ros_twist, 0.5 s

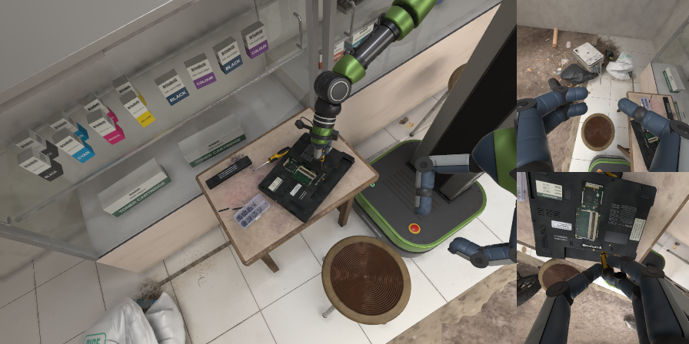R 435 -173 810, -4 -3 -100, -84 -54 5, 0, tips 0 -7 144, 12 13 146, -12 5 145. L 557 202 1235, 76 0 -64, 1 -100 1, 38, tips 0 28 129, 12 -27 130, -12 -27 130. Camera 734 207 1608, -10 -48 -87, -84 51 -18

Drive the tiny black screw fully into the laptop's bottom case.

right_twist: {linear: {x: 0.001, y: 0.000, z: 0.001}, angular: {x: 0.00, y: 0.00, z: -0.26}}
right_gripper: {position: 0.000}
right_thumb: {thumb_x: 0.000, thumb_y: 0.000, thumb_z: 0.000}
right_index: {index_x: 0.000, index_y: 0.000, index_z: 0.000}
right_middle: {middle_x: 0.000, middle_y: 0.000, middle_z: 0.000}
left_twist: {linear: {x: 0.000, y: 0.000, z: 0.000}, angular: {x: 0.00, y: 0.00, z: 0.00}}
left_gripper: {position: 0.037}
left_thumb: {thumb_x: 0.000, thumb_y: 0.000, thumb_z: 0.000}
left_index: {index_x: 0.000, index_y: 0.000, index_z: 0.000}
left_middle: {middle_x: 0.000, middle_y: 0.000, middle_z: 0.000}
